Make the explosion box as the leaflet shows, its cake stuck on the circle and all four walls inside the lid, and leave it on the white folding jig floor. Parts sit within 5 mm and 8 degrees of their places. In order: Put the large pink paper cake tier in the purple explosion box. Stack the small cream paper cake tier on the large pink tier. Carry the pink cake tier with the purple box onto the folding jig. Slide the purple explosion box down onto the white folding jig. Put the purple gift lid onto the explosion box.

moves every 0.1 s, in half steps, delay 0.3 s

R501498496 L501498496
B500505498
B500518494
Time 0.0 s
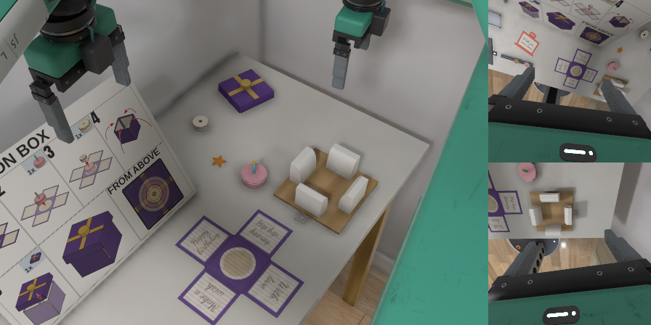C550 R545650432500600500548500587110e633625432 L449620376501600499547500588110e431572284

B500531490
B500537488
B500531490
B500517494
R507504511
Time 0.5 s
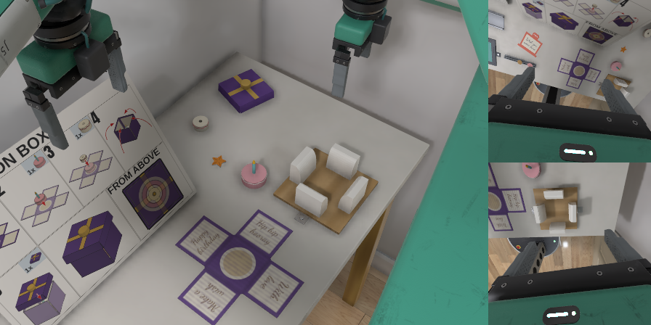C550 R544650426500600500550500586110e632625425 L447620372500600499549501587110e427572280

hold
hold
hold
hold
hold
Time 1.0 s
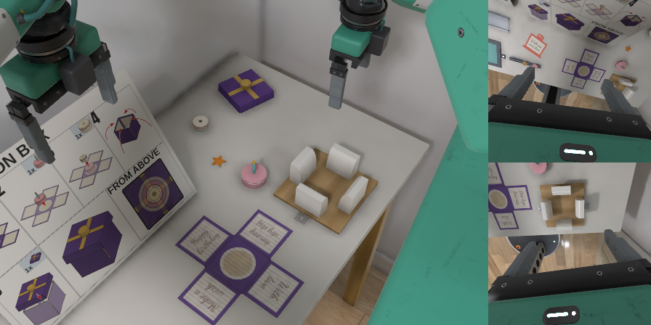C550 R543650421500600500552500586110e630626416 L446620369500600499550501586110e423572277

hold
hold
hold
hold
R483514494500502500460e498456518
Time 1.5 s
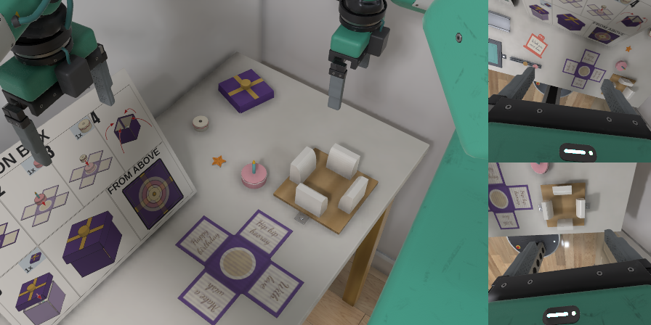C550 R542650420500600500551500586110e630625416 L445620367501600499550500587110e423572276

R465532497500502500460e491432533
R458544501500502500463e477440537
R455546502500502500500e468438540
R456546500499504502500e461420542
R463538498499504502500e466442533
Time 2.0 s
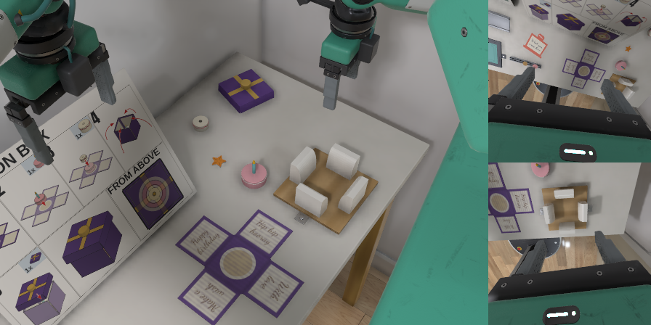C550 R538654420500600500552500585069e630618420 L445620367501600499550500587110e423572276

R473528500e470510513
R475524498501502503500e473564500
R475526498
R475526498500502500500
R468532500500504500500
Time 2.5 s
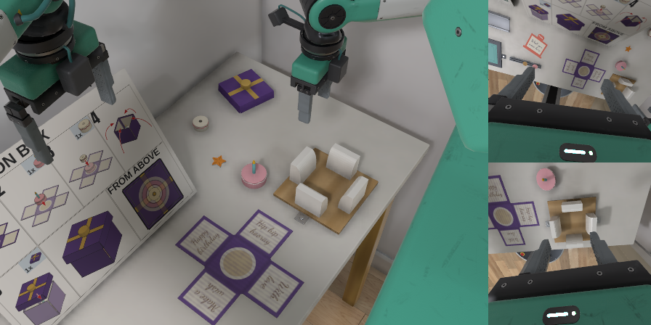C550 R528665421500600500554500584065e622607428 L445620367501600499550500587110e423572276

R449550500
R436566502502504501500
R430572502502506501500
R432576501502506501500
R437578500501506503500
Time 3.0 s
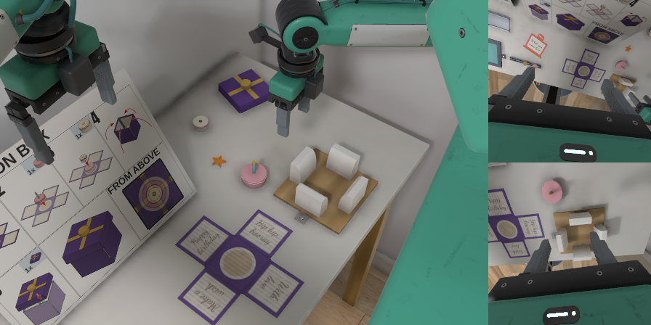C550 R518676422500600500557500582065e612627426 L445620367500600499550500587110e423572276

R449574500
R468560500500504500500
R485540499
R496520499
R501504498
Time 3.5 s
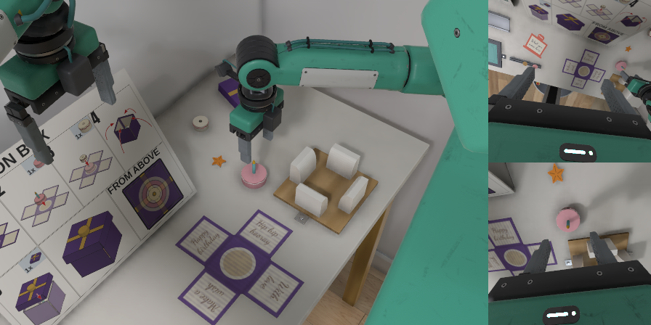C550 R502696423500600500560500580065e596646421 L445620368501600499550500587110e423572276

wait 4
R501496496
hold
R501496496
hold
hold
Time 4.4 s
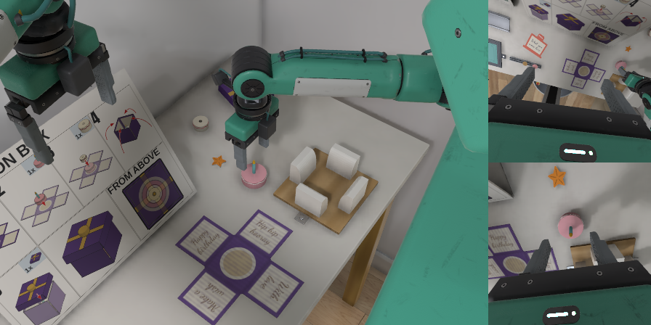C550 R501700423500600500561500579065e594649420 L445620368501600499550500587110e423572276

R503522499
R502550501501500503500
R502568501
R502566501
R503554499
R501538498
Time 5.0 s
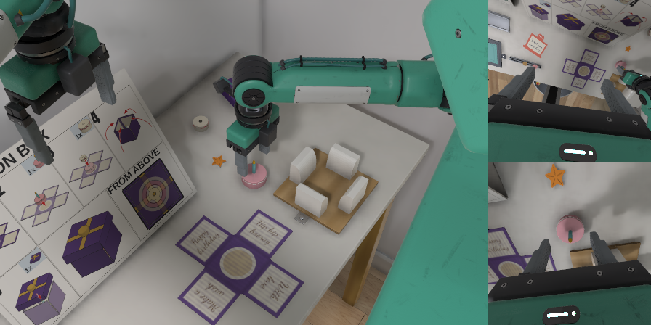C550 R501707424499600500561500579065e594650419 L445620368501600499550500587110e423572276

R499520497
hold
hold
hold
R503496499500500500497
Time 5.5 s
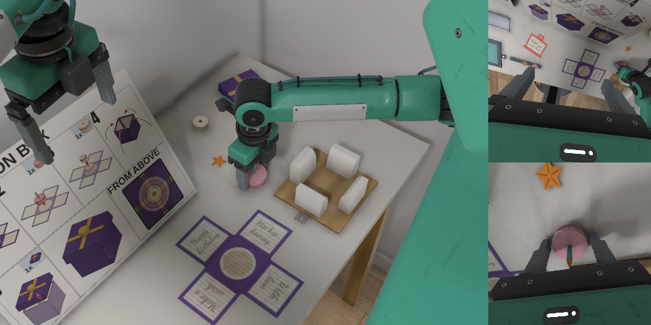C550 R501718424499600500561500579065e594654415 L445620368501600499550500587110e423572276

hold
R501498496500500500497
hold
R501498498500500500497
hold
R501496498502500501497
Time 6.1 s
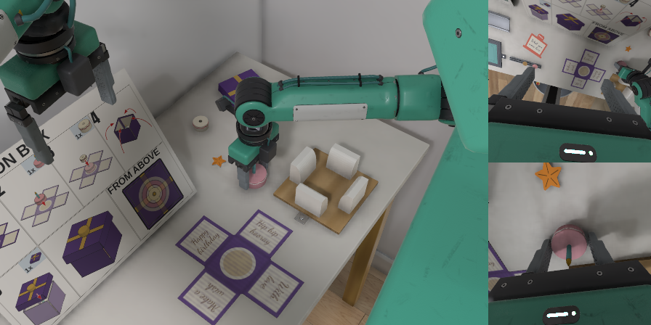C550 R501718424499600500561500579059e594654416 L445620368501600499550500587110e423572276

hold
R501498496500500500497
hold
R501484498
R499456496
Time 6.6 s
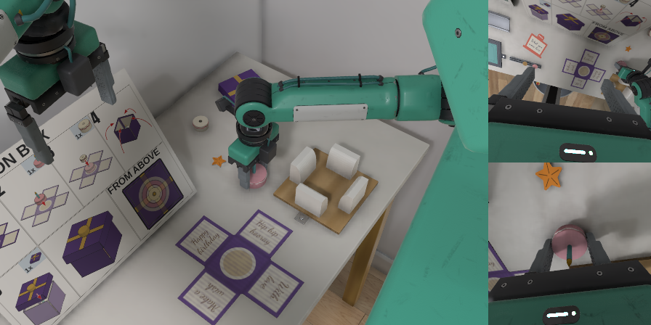C550 R501718424499600501561500579053e594654415 L445620368501600499550500587110e423572276

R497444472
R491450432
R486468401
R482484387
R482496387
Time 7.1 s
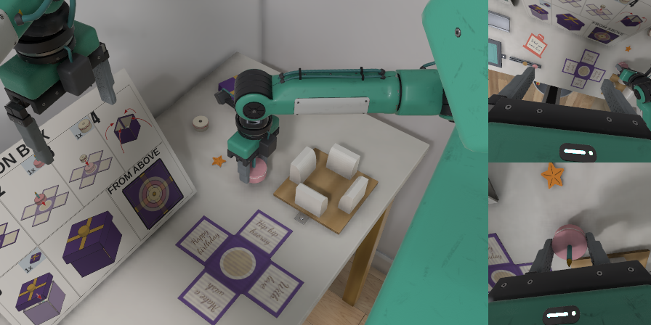C550 R501711422499600500561500579052e595653417 L445620368501600499550500587110e423572276

R482500387
R482502387
R483508389
R487516405
R491524432
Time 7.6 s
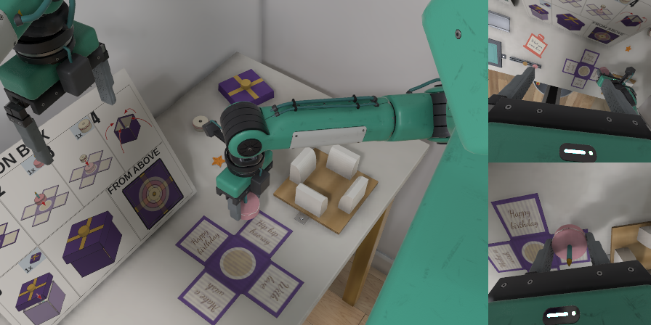C550 R496708394499600500561500579052e588662410 L445620367501600499550500587110e423572276

R493524462
R499512485
hold
hold
hold
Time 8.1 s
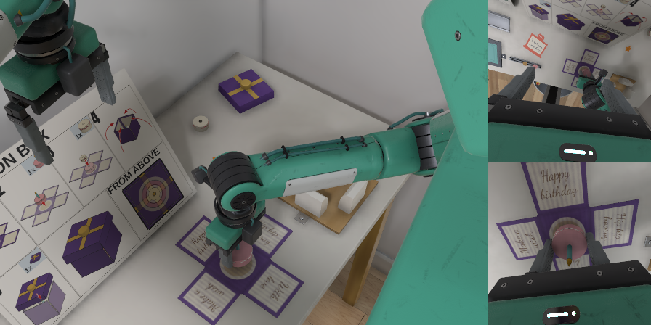C550 R493713374499600501561500579052e581670401 L445620367501600499550500587110e423572276

R500514494 L501498496
R500528494
R502528494
R501518496
R501508498
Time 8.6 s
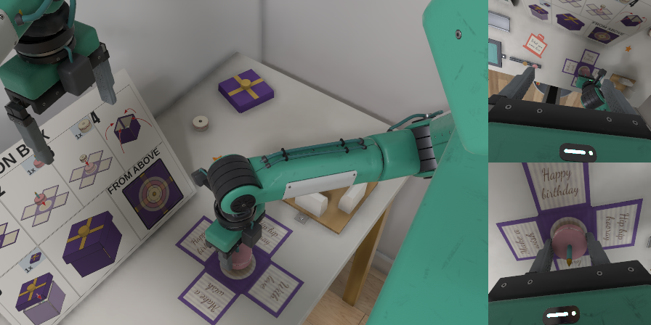C550 R493714373499600500561500579052e581671400 L445620368501600499550500587110e423572276

hold
hold
hold
R501502498501500498516
hold
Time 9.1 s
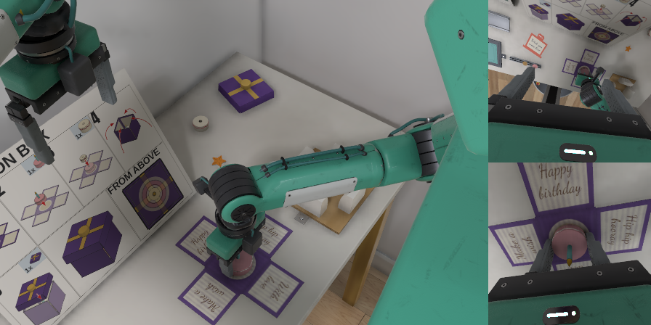C550 R493718373499600500561500579052e582671399 L445620367501600499550500587110e423572277

R499500497
hold
R501484498499502502500
R500460500
R497442516500508500500
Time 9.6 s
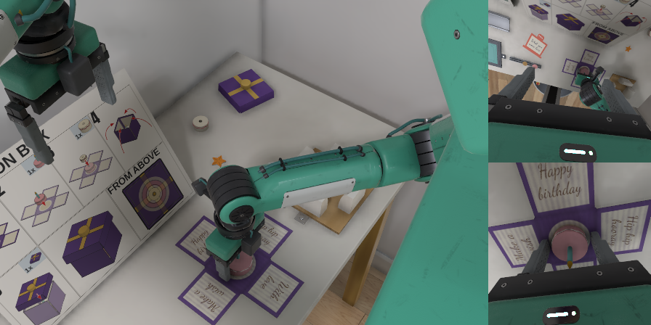C550 R493719373500600501561499579068e581672399 L445620368501600499550500587110e423572277

R491436541501516498500
R484444568501522498500
R478460587500524500500
R476476599500524500500
R474484605500524500500
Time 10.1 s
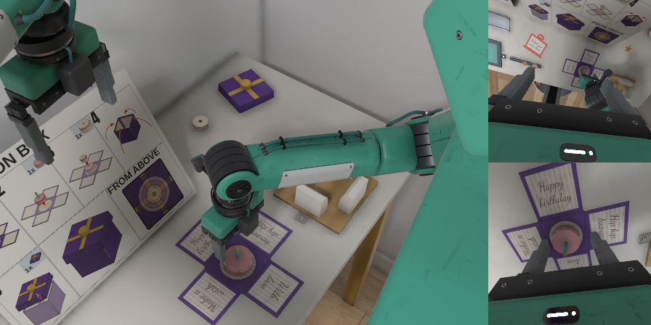C550 R491707379500600500567500574068e580670402 L445620367501600499550500587110e423572276

R474492605500524500500
R472494605502526501500
R474496605502526501500
R474496605502526501500
R475498603502524501500
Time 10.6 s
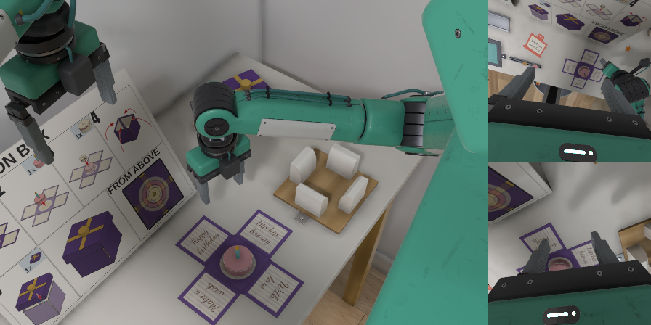C550 R485702406500600499582500557068e577665408 L445620368501600499550500587110e423572276

R472498605502524501500
R472498605500526500500
R474498605500526500500
R475502603503524499500
R475508603504524499500
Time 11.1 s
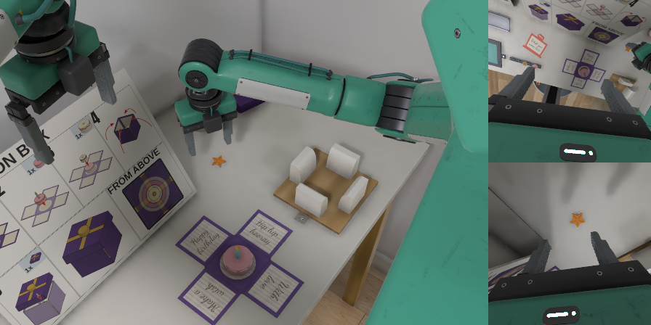C550 R478702435500600499593500536068e569660413 L445620368501600499550500587110e423572276

R478518586502522501500
R486528556502518501500
R493524529
R498512508502504501500
hold
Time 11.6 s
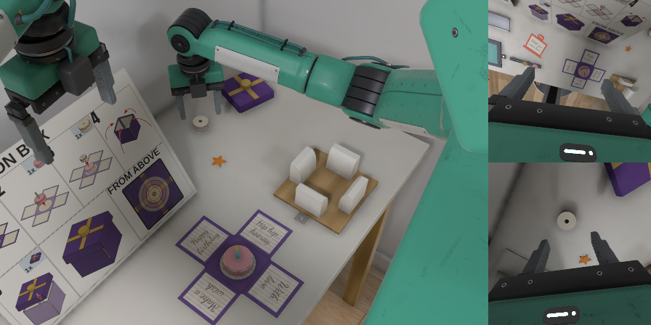C550 R472705460501600499599500515068e555654416 L445620368501600499550500587110e423572276

R501498496502500501500
hold
R500510500502500501478
R499532502502500501500
R499546502
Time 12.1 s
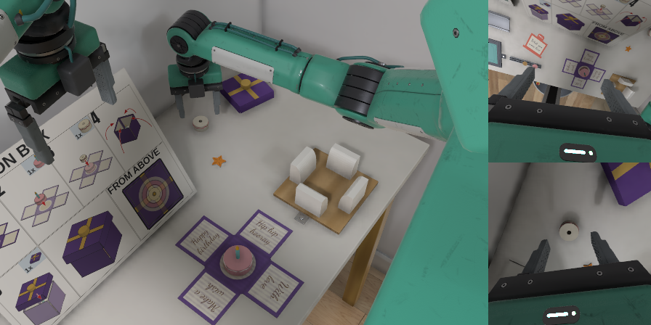C550 R471708462500600500599500512068e552653416 L445620368501600499550500587110e423571276

R500542500502498501500e487502494
R501528498
hold
R501500496
hold
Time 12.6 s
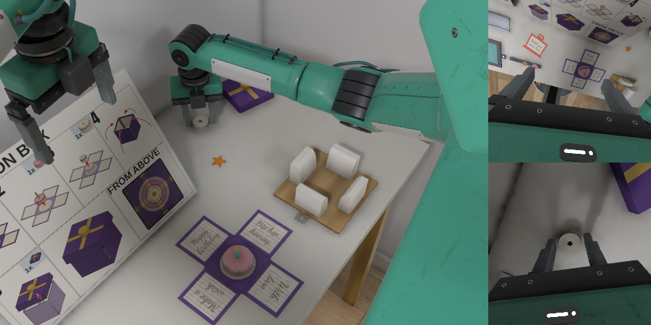C550 R471717463500600501599500513046e551654414 L445620368501600499550500587110e423572276

hold
R501496498500500500497
hold
R501496496500500500497
hold
R501498496500500500497
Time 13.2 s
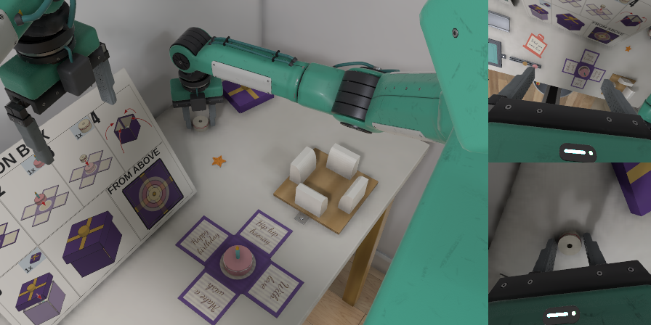C550 R471718463500600501599500513043e551654414 L445620368501600499550500587110e423572276

hold
R501496498502500501497
R501496498
R501498498500502500497
hold
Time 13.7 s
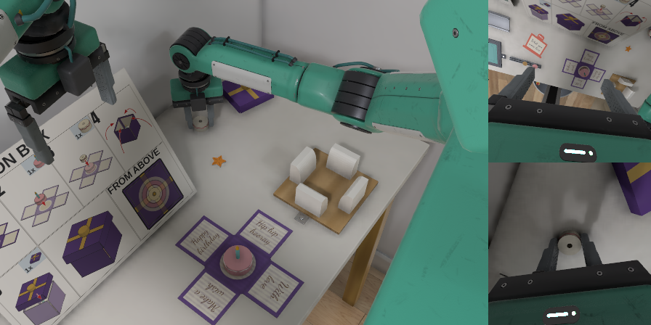C550 R471718463500600501599500513037e551654414 L445620368501600499550500587110e423572276

R501482496500500500500
R501458496
R507442477
R515440442
R525452411
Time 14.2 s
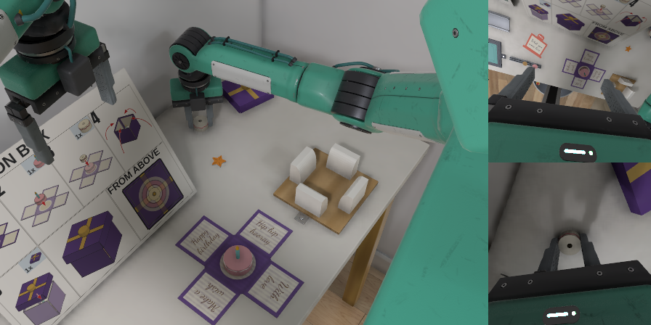C550 R471717463500600501599500513033e551654414 L445620368501600499550500587110e423572276

R528464395
R530476390
R527482391
R528484389e536522480
R528482389e530522480
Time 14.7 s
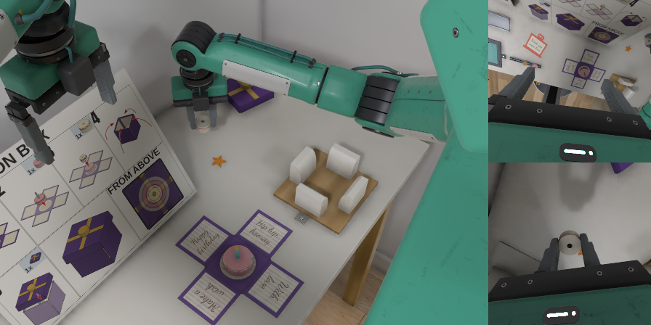C550 R475705448500600502599500513033e562658414 L445620368501600499550500587110e423572276

R528482389498502499500e525524476
R527484391e523514487
R528484389e522490509
R528484389e518472529
R528484389496500499500e510474526
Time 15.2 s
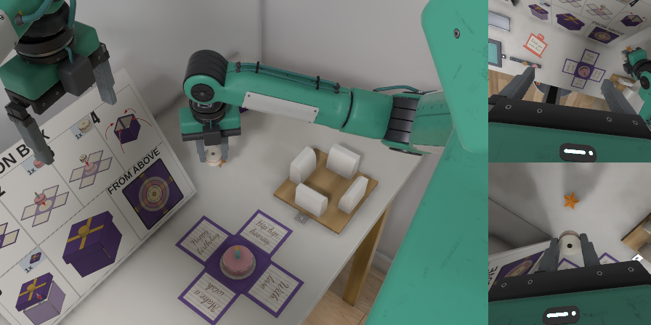C550 R481700420499600502599500512033e572665408 L445620368501600499550500587110e423572276

R528484389e500480521
R528486389e491486514
R527494391e488496505
R524506407e489510490
R517520436
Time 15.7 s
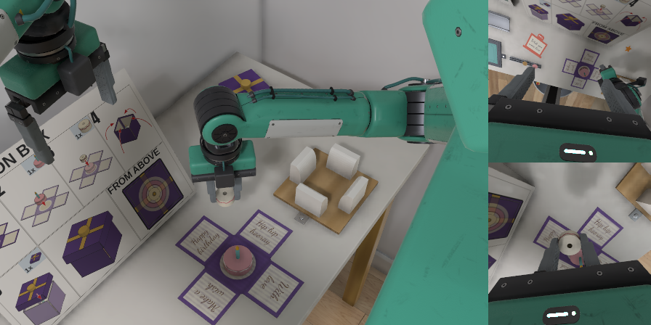C550 R488696392500600501599500512033e577660412 L445620368501600499550500587110e423572276

R510522463
R504514482
hold
R501498498
hold
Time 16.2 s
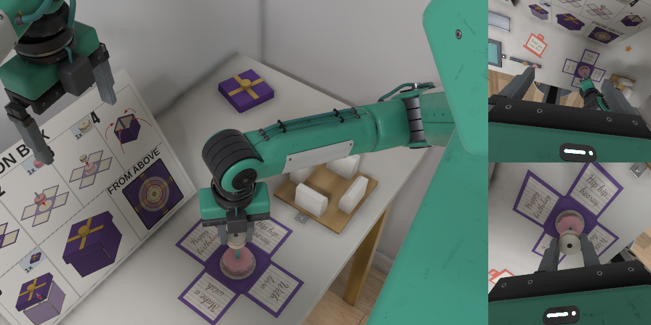C550 R493699373500600501599500512033e576662411 L445620367501600499550500587110e423572276

R501504498
R503514499
R503524499
R500528500
R501532498
R501538496
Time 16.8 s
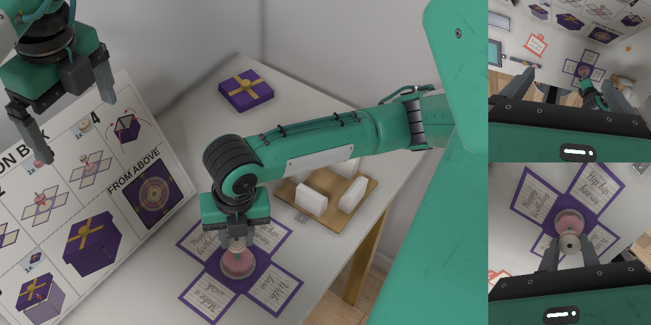C550 R493701373500600500599500512033e576663410 L445620368501600499550500587110e423572276

R501538496
R499528497
R501516498
R501506498
hold
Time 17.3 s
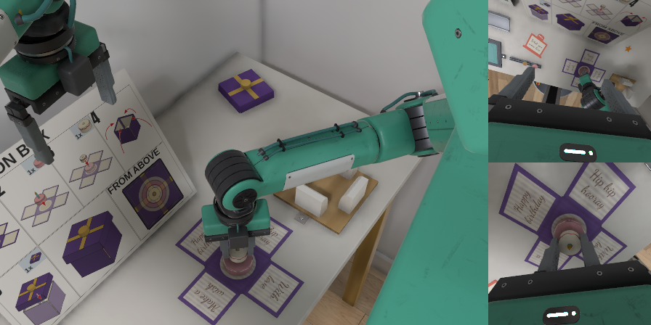C550 R493711373500600500599500512033e578664408 L445620368501600499550500587110e423572276

hold
R501498498500500500532
hold
hold
hold
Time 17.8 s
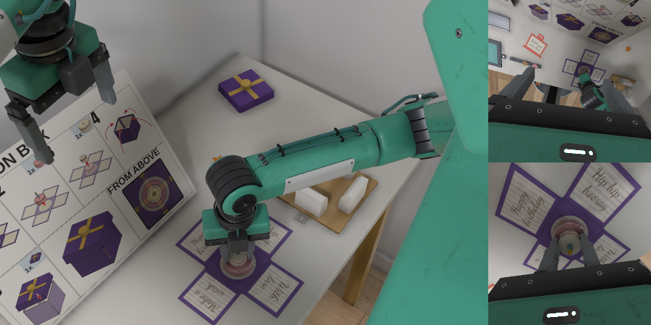C550 R493713373500600500599500512033e579665408 L445620368501600499550500587110e423572276

R501504498
R501516496
R501524496
R501526496
R501518498
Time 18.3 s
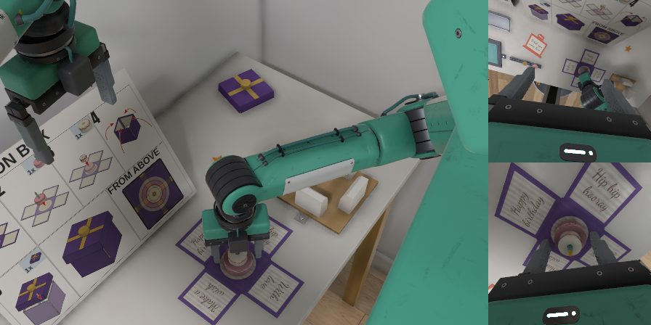C550 R493714373500600500599500512065e579665408 L445620368501600499550500587110e423572276

R501508498
hold
hold
hold
R501498498500500500497
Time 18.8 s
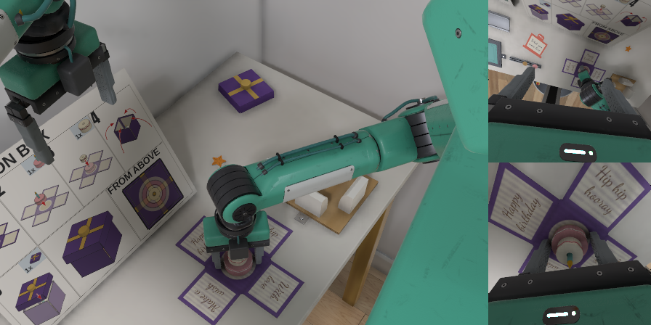C550 R493719373500600500599500512065e580666406 L445620368501600499550500587110e423572276

hold
R501498498500500500497
hold
R501498498500500500497
hold
R501498498502500501497
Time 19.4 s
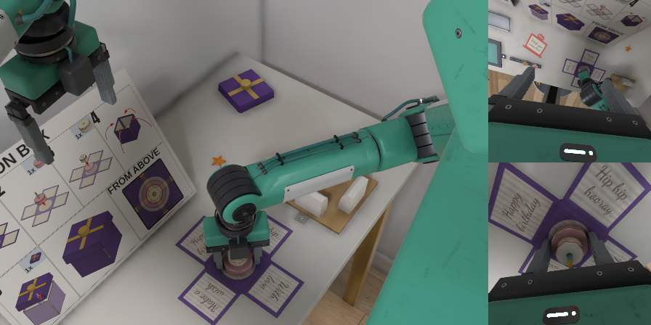C550 R493719373500600500599500512059e580666406 L445620368501600499550500587110e423572276

hold
R501498496500500500497
hold
R503484499
R503458499e493488515
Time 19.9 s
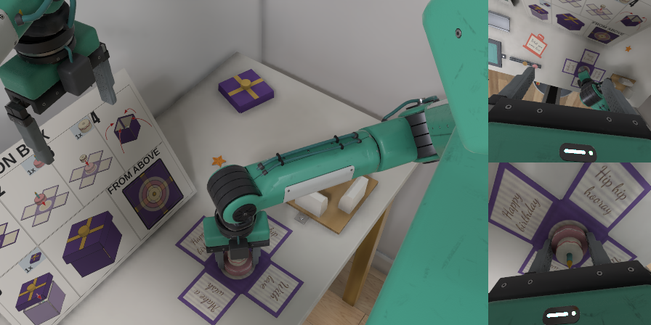C550 R493719373500600500599500512053e580666406 L445620368501600499550500587110e423572276

R510432508
R527414521
R546418538
R562434554
R574454564500500500500
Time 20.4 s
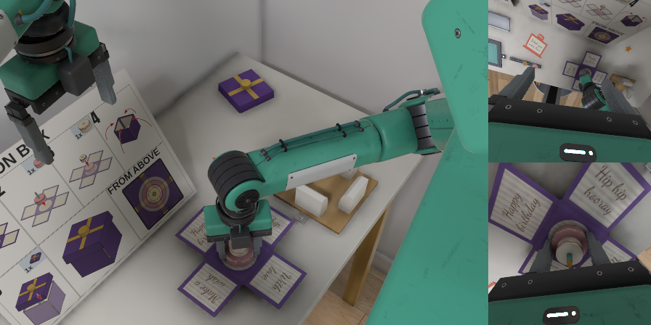C550 R494709374500600500599500512052e579664409 L445620368501600499550500587110e423572276

R578470570
R580486570
R580498570e590398534
R567512560
R545528538
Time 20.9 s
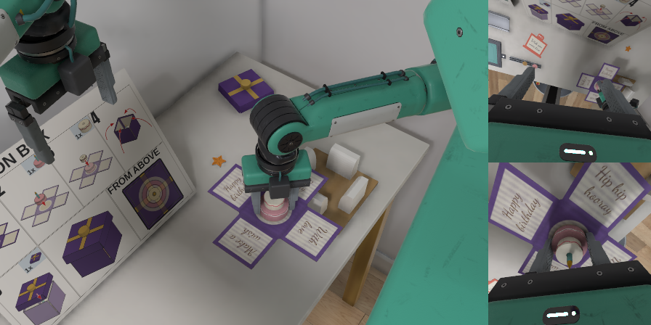C550 R512695390499600500599501512052e597648420 L445620368501600499550500587110e423572276

R522530516
R509516505
hold
hold
hold
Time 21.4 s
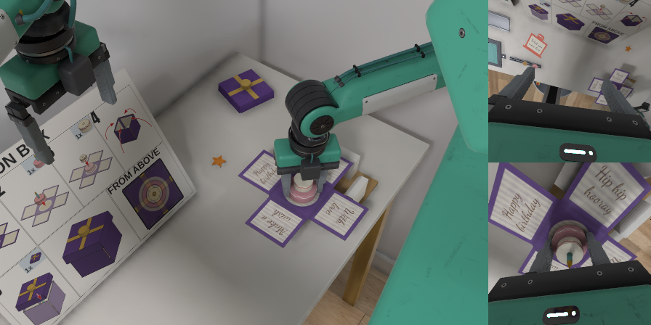C550 R524700401499600500599501512052e613630424 L445620368501600499550500587110e423572276

R517496514
R534496530
R548496545
R553496551
R550498546
R541502536
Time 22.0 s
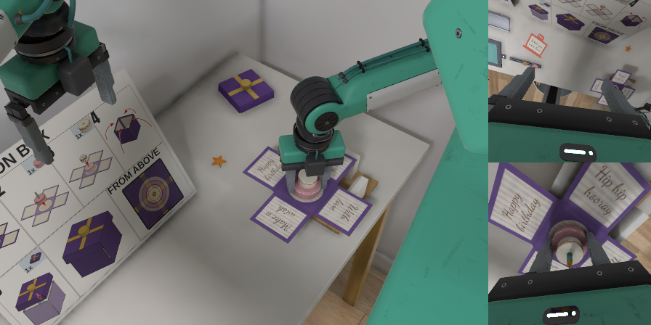C550 R528700405500600500599500512052e616625425 L445620368501600499550500587110e423572276

R525510521501500498500
R514516509
R506512502
hold
hold
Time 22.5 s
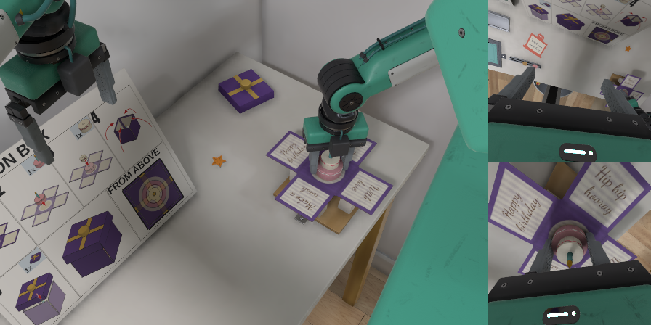C550 R539701416500600500599500512052e622606428 L445620368501600499550500587110e423572276

hold
R501514496500500500513
R501532496
R501542498
R501544498
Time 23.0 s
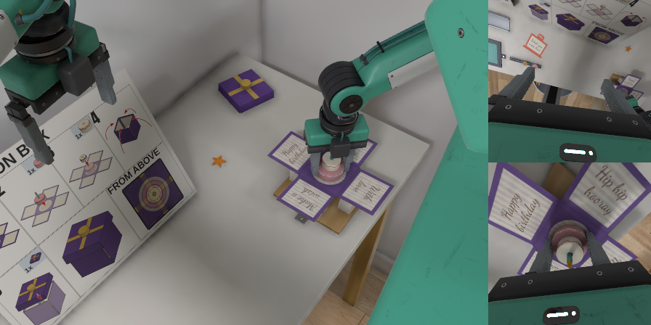C550 R539703416500600500599500512054e622607428 L445620368501600499550500587110e423572276

R501544498
R501540498
R501530496
R501520496
R501510498
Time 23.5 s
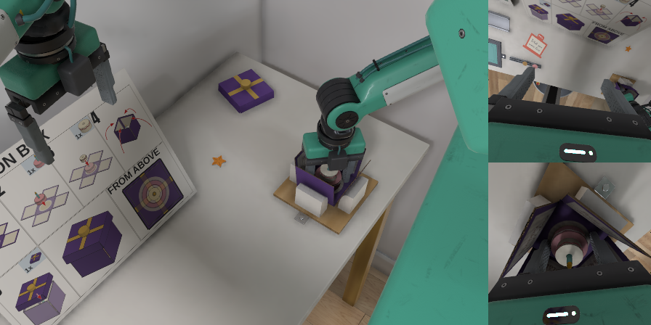C550 R539713416500600500599500512065e622615426 L445620368501600499550500587110e423572276

hold
hold
R499472497
R501442498
R501418498
